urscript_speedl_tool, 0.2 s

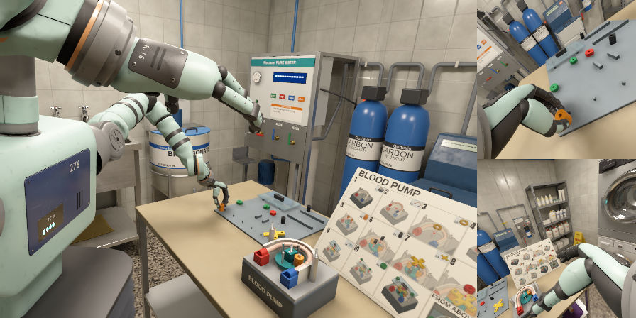R -28 41 319, 22 56 80, 96 4 -29, 81, tips 13 -10 103, 18 89 104, 3 90 105. L -43 483 1009, 13 99 -11, -66 0 -76, 14, tips 13 -25 104, 20 -52 105, 4 -52 105. Base. Camera 516, 1 28 96, 100 -5 0

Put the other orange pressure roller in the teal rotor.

speedl(in_tool([0.000, 0.000, 0.000, 0.00, 0.00, 0.00]), a=5) # right
rq_move(0) # right
set_thumb([0.000, 0.000, 0.000]) # right
set_index([0.000, 0.000, 0.000]) # right
set_middle([0.000, 0.000, 0.000]) # right
speedl(in_tool([0.042, 0.011, -0.098, -0.01, 0.00, 0.02]), a=5) # left
rq_move(255) # left
set_thumb([0.000, 0.000, 0.000]) # left
set_index([0.000, 0.000, 0.000]) # left
set_middle([0.000, 0.000, 0.000]) # left
set_base([0.000, 0.000, 0.00])
